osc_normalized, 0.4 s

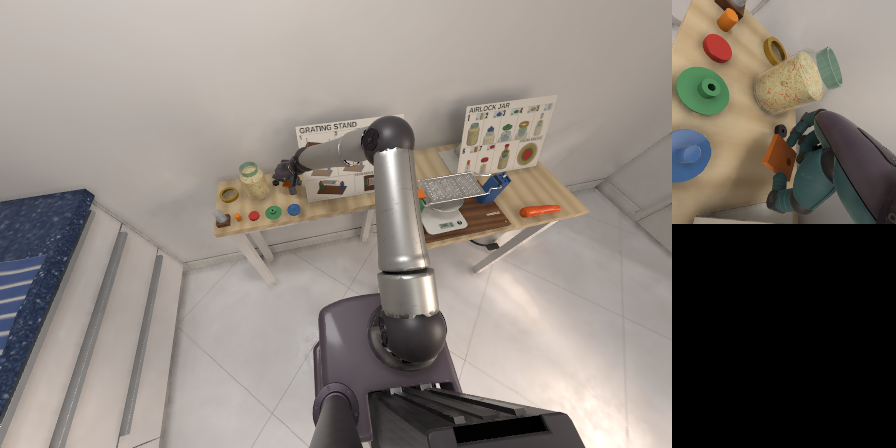R 677 273 74, 32 -12 -94, 35 94 0, 22, tips 16 21 107, 17 72 108, 6 44 66, -10 42 58, -22 41 53. Base. Camera 12 148 778, 53 -5 -85, -10 -99 0

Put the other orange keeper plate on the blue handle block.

[-0.056, -0.389, 0.374, 0.003, -0.005, -0.182, 0.62, 0.000, 0.000, 0.000, 0.000, 0.000, 0.000, 0.000, -0.001, 0.010, 0.001, -0.004, 0.006, 0.005, -0.005, 0.006, 0.000, 0.000, 0.000]
